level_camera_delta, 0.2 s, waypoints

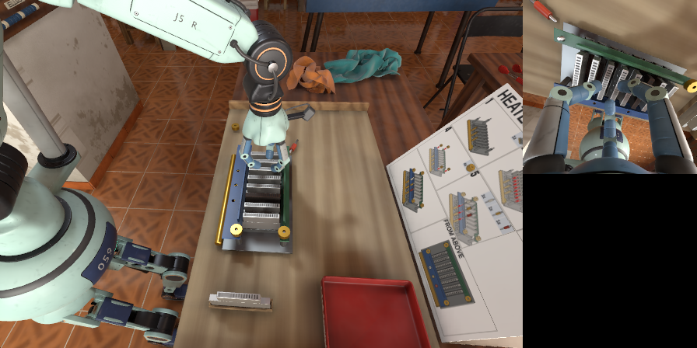R -1 442 402, 0 100 1, -26 1 -97, 28, tips 0 -22 147, 19 11 147, -19 11 146. Base. Camera 566, -3 77 64, 100 3 0

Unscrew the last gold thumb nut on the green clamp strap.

R514500433499554500501t500500500i500500500m500500500 B500500500
